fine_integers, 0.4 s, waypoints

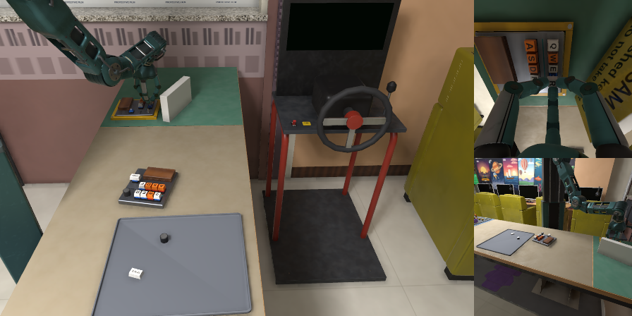R 453 274 861, 0 -1 -100, 41 -91 1, 9, tips 0 -17 152, 13 7 152, -7 4 152. Base. Camera -61 -949 1495, 50 64 -58, 79 -62 1
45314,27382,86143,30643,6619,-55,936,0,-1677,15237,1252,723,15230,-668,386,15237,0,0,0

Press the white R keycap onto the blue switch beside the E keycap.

45398,27342,85539,30673,6607,6,0,0,-1216,15056,720,383,14975,-390,198,15092,-6,12,3
